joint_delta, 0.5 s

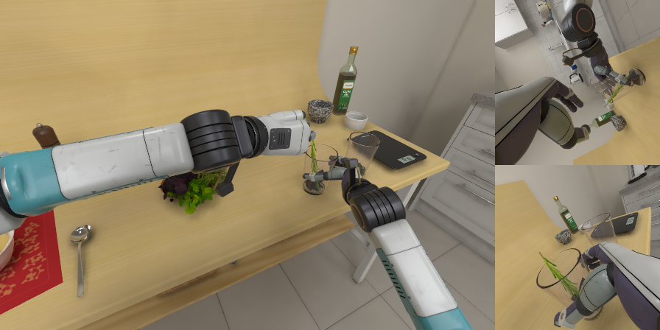R joints -9 22 23 121 5 -46 98, 498 -442 84, 90 24 -38, 25 -97 0, 93, tips 15 -11 122, 21 104 119, 4 105 123, -13 106 119, -28 101 99. L joints 86 7 -89 100 34 -25 -27, 477 -299 231, 77 -55 -32, 57 82 0, 34, tips 15 -23 122, 23 -72 123, 6 -72 123, -8 -31 78, -18 -32 70. Torso joints 407. Camera 127 -38 470, 72 -35 -60, -43 -90 0

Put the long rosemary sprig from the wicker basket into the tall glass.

R365534618616604478508500t500500500i500500500m500500500r500500500l500499500 L500501500501500499500501t500500500i500500500m500501500r500500500l500500500
